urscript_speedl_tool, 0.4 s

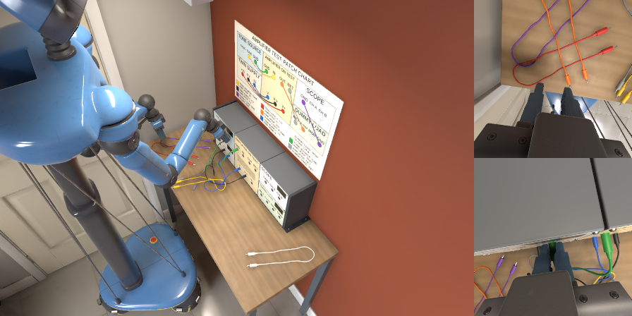R -57 1135 1149, 43 86 26, 52 0 -85, 11. L -391 1167 1212, 12 99 7, 51 0 -86, 30. Base. Camera 1318, 0 74 67, 100 0 0

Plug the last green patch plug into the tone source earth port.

speedl(in_tool([-0.001, 0.000, 0.001, 0.00, -0.01, 0.00]), a=5) # right
rq_move(198) # right
speedl(in_tool([0.000, 0.000, 0.000, 0.00, 0.00, 0.00]), a=5) # left
rq_move(173) # left
set_base([-0.001, 0.000, 0.000])
